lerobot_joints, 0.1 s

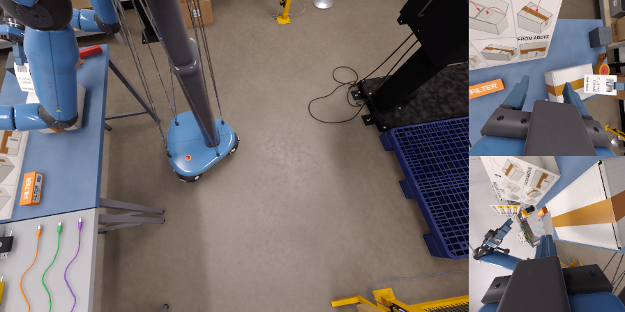R joints 5 12 103 58 -94 32, 546 -68 1093, 24 83 -50, -22 -46 -86, 0. L joints 12 30 100 30 -110 -15, 628 226 1139, 35 -41 -84, -37 -89 28, 70. Torso joints 786. Base. Camera -252 689 1692, -1 -33 -94, -99 15 -4
{"right_j1.pos": 5.2, "right_j2.pos": 11.8, "right_j3.pos": 103.5, "right_j4.pos": 58.3, "right_j5.pos": -93.8, "right_j6.pos": 31.9, "right_grip.pos": 0, "left_j1.pos": 12.3, "left_j2.pos": 29.6, "left_j3.pos": 99.9, "left_j4.pos": 30.5, "left_j5.pos": -109.7, "left_j6.pos": -14.8, "left_grip.pos": 75, "t1.pos": 785.9, "forward.pos": 0.0, "left.pos": 0.0, "turn_left.pos": 0.0}

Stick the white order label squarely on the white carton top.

{"right_j1.pos": 1.8, "right_j2.pos": 11.9, "right_j3.pos": 97.7, "right_j4.pos": 63.9, "right_j5.pos": -95.8, "right_j6.pos": 20.7, "right_grip.pos": 0, "left_j1.pos": 12.2, "left_j2.pos": 29.7, "left_j3.pos": 99.8, "left_j4.pos": 30.5, "left_j5.pos": -109.6, "left_j6.pos": -14.8, "left_grip.pos": 75, "t1.pos": 785.9, "forward.pos": 0.0, "left.pos": 0.2, "turn_left.pos": 0.0}
